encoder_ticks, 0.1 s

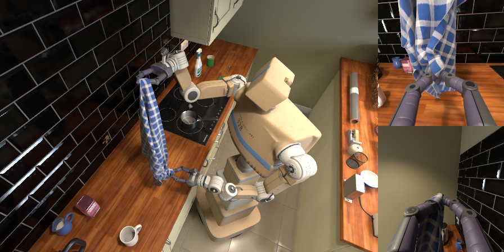R joints 91 -2 9 79 -71 -53 152, 569 -104 1689, 80 58 15, 59 -81 -1, 0, tips 0 -4 145, 0 7 147. L joints 7 -5 -14 102 -28 -27 97, 503 5 1154, 76 -64 -13, -65 -76 0, 0, tips 0 4 145, 0 -7 147. Torso joints 690. Camera 625 515 2165, -24 -60 -77, -94 34 3
3080,2026,2153,2951,1245,1449,3772,0,0,-4,145,0,7,147,2130,1994,1886,3212,1729,1744,3152,0,0,4,145,0,-7,147,690

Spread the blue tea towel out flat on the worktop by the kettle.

3043,2036,2118,3040,1271,1344,3793,0,0,20,130,0,-32,120,2113,1977,1894,3241,1796,1705,3117,0,0,-21,130,0,32,120,690
